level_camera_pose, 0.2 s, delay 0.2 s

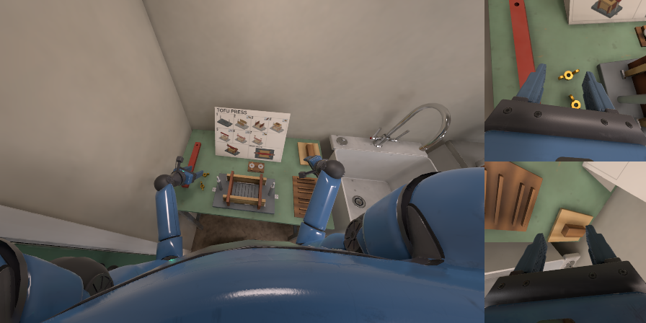R 345 701 418, 6 81 58, -53 -47 71, 64. L -252 766 421, 30 70 65, 91 0 -42, 60. Base. Camera 870, 0 85 53, 100 0 0
R586675355506581558447453571064 L437692355530570565591500458060 B500500500

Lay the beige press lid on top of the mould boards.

R598681367506577563525438574064
